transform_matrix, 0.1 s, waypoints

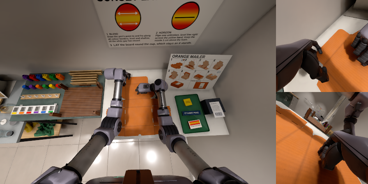R 505 -12 13, 4 39 -92, 8 92 39, 0, tips 21 44 80, 21 50 125, 5 43 74, -11 40 66, -27 37 59. L 597 86 47, -24 -14 -96, -92 35 18, 30, tips 16 -15 108, 24 -77 110, 5 -44 74, -11 -40 66, -27 -38 60. Base. Camera 217 -2 779, 36 -1 -93, -2 -100 0
right matrix: -0.996 0.078 0.036 0.505 0.086 0.918 0.387 -0.012 -0.003 0.389 -0.921 0.013; gripper: 0.000; thumb: 0.021 0.044 0.080; index: 0.021 0.050 0.125; middle: 0.005 0.043 0.074; ring: -0.011 0.040 0.066; little: -0.027 0.037 0.059
left matrix: -0.311 -0.921 -0.236 0.597 -0.927 0.349 -0.140 0.086 0.212 0.175 -0.961 0.047; gripper: 0.030; thumb: 0.016 -0.015 0.108; index: 0.024 -0.077 0.110; middle: 0.005 -0.044 0.074; ring: -0.011 -0.040 0.066; little: -0.027 -0.038 0.060
base: 0.000 0.000 0.000

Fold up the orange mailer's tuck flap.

right matrix: -0.996 0.079 0.034 0.501 0.086 0.924 0.371 -0.007 -0.002 0.373 -0.928 -0.003; index: 0.022 0.059 0.127; little: -0.027 0.038 0.060
left matrix: -0.321 -0.918 -0.234 0.622 -0.922 0.359 -0.146 0.090 0.218 0.169 -0.961 0.047; gripper: 0.029; index: 0.024 -0.078 0.110; little: -0.027 -0.038 0.059
